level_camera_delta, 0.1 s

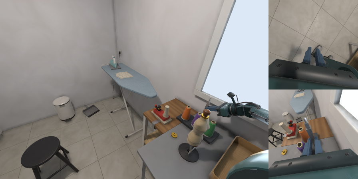R 501 480 558, -44 54 72, 85 0 53, 11. L -344 962 -176, -6 98 21, 66 -12 75, 15. Base. Camera 1449, 0 51 86, 100 0 0

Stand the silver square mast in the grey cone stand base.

R500500500500500500489 L500500500 B500500500
